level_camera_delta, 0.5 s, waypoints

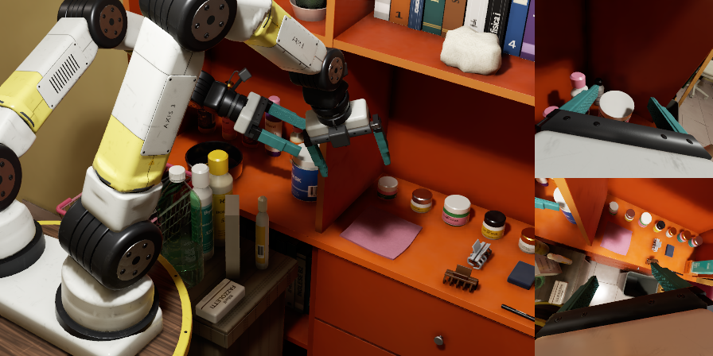R 176 930 1410, 33 91 26, 95 -31 -10, 110. L 84 1067 1721, 91 37 -18, -20 0 -98, 103. Camera 1954, 1 57 82, 100 -1 0

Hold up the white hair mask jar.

R500500500 L530600502500500500500
